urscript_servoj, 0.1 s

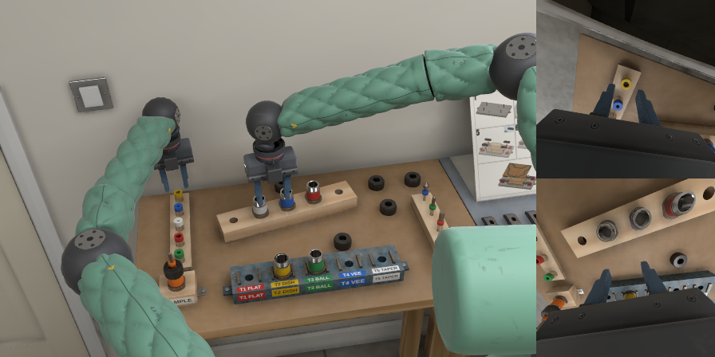R joints 110 17 -118 87 -69 70 -112, 840 34 136, 0 0 -100, -10 -99 0, 53. L joints 88 23 -91 49 -90 87 -159, 1057 229 73, -1 0 -100, -9 -100 0, 38. Torso joints 615. Base. Camera -167 324 1041, 75 -21 -63, -32 -95 -7
servoj([1.9208, 0.2954, -2.0562, 1.5235, -1.2097, 1.2274, -1.9518]) # right
rq_move(133) # right
servoj([1.5276, 0.3997, -1.5898, 0.8636, -1.5781, 1.5116, -2.7703]) # left
rq_move(168) # left
set_torso([0.615])
set_base([0.000, 0.000, 0.0000])

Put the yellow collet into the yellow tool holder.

servoj([1.8689, 0.2449, -2.0396, 1.3802, -1.2053, 1.2465, -2.0619]) # right
servoj([1.5228, 0.3901, -1.5917, 0.8451, -1.5842, 1.4992, -2.7787]) # left
